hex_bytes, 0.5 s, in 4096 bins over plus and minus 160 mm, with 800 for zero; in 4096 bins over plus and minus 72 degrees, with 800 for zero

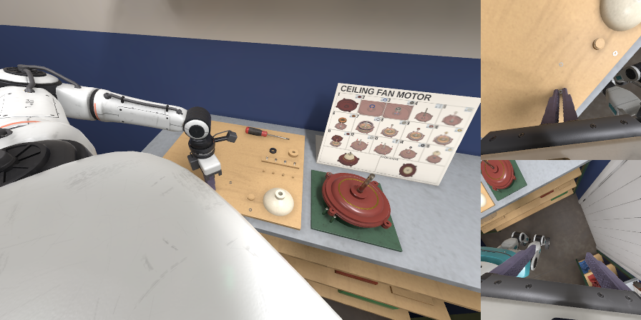R 401 97 -236, 0 100 0, 65 0 -76, 128. L -102 503 361, 0 100 0, 48 0 -87, 9. Base. Head 49 46. Camera 527, 0 72 70, 100 0 0

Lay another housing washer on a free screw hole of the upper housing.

80080080080080080000099897F601800800800F2F800800800800800
